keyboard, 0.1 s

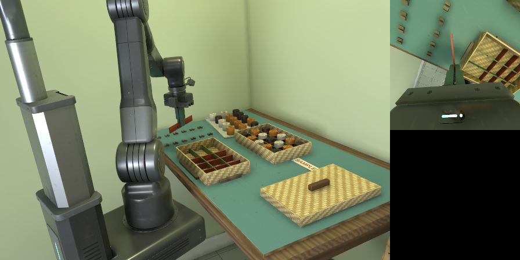R -98 423 1264, 0 100 0, 84 0 -55, 2. Base. Camera 554, -3 34 94, 100 10 0

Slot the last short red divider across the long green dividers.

> d7 s8 e4 x2
